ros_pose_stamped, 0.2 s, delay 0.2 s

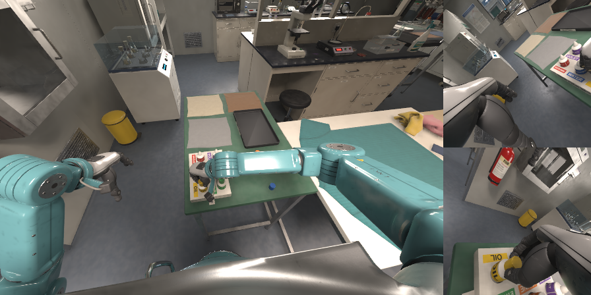R 403 31 890, 0 0 -100, 69 73 0, 16, tips 15 30 125, 21 62 126, 4 61 125. L 379 254 1020, 0 0 -100, -100 0 0, 96, tips 15 12 123, 21 -106 124, 4 -106 125. Base. Head -8 50. Camera 123 -11 1425, 64 -9 -77, -14 -99 0
right_pose: {position: {x: 0.4027, y: 0.0306, z: 0.8901}, orientation: {x: 0.370, y: 0.929, z: -0.001, w: 0.002}}
right_gripper: {position: 0.0162}
right_thumb: {thumb_x: 0.0150, thumb_y: 0.0299, thumb_z: 0.1247}
right_index: {index_x: 0.0213, index_y: 0.0617, index_z: 0.1257}
right_middle: {middle_x: 0.0043, middle_y: 0.0605, middle_z: 0.1251}
left_pose: {position: {x: 0.3787, y: 0.2541, z: 1.0198}, orientation: {x: 0.707, y: -0.707, z: 0.000, w: 0.000}}
left_gripper: {position: 0.0960}
left_thumb: {thumb_x: 0.0151, thumb_y: 0.0120, thumb_z: 0.1231}
left_index: {index_x: 0.0212, index_y: -0.1057, index_z: 0.1242}
left_middle: {middle_x: 0.0041, middle_y: -0.1062, middle_z: 0.1253}
base: {forward: 0.0000, left: 0.0000, turn_left: 0.000}
head: {pan: -0.139, tilt: 0.872}

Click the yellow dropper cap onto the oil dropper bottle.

right_pose: {position: {x: 0.4026, y: 0.0306, z: 0.8862}, orientation: {x: 0.370, y: 0.929, z: -0.001, w: 0.002}}
right_gripper: {position: 0.0001}
right_thumb: {thumb_x: 0.0169, thumb_y: 0.0519, thumb_z: 0.1167}
right_index: {index_x: 0.0204, index_y: 0.0468, index_z: 0.1197}
right_middle: {middle_x: 0.0043, middle_y: 0.0546, middle_z: 0.1231}
left_pose: {position: {x: 0.3787, y: 0.2541, z: 1.0199}, orientation: {x: 0.707, y: -0.707, z: 0.000, w: 0.000}}
head: {pan: -0.141, tilt: 0.872}
